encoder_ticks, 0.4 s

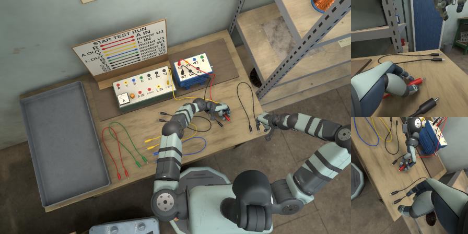R joints 143 35 5 129 16 1 -54, 383 -257 971, -29 -16 -94, 81 49 -33, 17, tips 13 19 104, 12 60 105, 6 36 62, -8 34 55. L joints 77 -5 27 47 -30 -30 -25, 474 -119 836, -52 -40 -75, -60 80 -1, 5, tips 13 -28 105, 13 -52 105, 6 -38 52, -8 -36 47. Torso joints 814. Base. Camera 141 171 2268, 24 -1 -97, -6 -100 0
3671,2444,2107,3511,2229,2056,1438,17,13,19,104,12,60,105,6,36,62,-8,34,55,2920,1989,2357,2582,1705,1712,1766,5,13,-28,105,13,-52,105,6,-38,52,-8,-36,47,814,0,0,2048

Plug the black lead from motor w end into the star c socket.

3671,2445,2107,3511,2229,2056,1437,17,13,19,104,12,61,105,6,36,63,-8,35,55,2920,1989,2357,2582,1705,1712,1766,15,13,-20,105,13,-59,105,6,-37,55,-8,-34,52,814,0,0,2048
